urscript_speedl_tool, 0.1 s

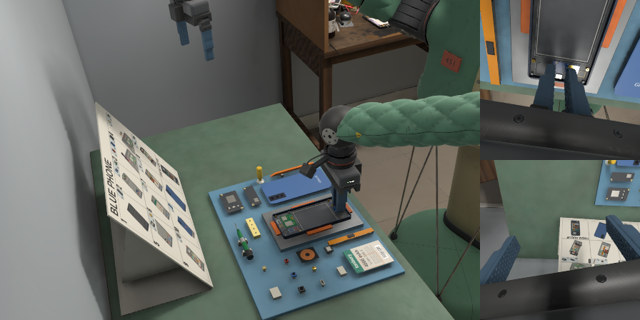R -154 486 1115, 0 100 0, 55 0 -84, 110. L 148 786 859, 0 100 0, -25 0 97, 14. Camera 829, -6 60 80, 99 10 0

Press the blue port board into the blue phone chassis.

speedl(in_tool([0.000, 0.000, 0.000, 0.00, 0.00, 0.00]), a=5) # right
rq_move(0) # right
speedl(in_tool([0.000, 0.001, 0.010, 0.00, 0.00, 0.00]), a=5) # left
rq_move(223) # left
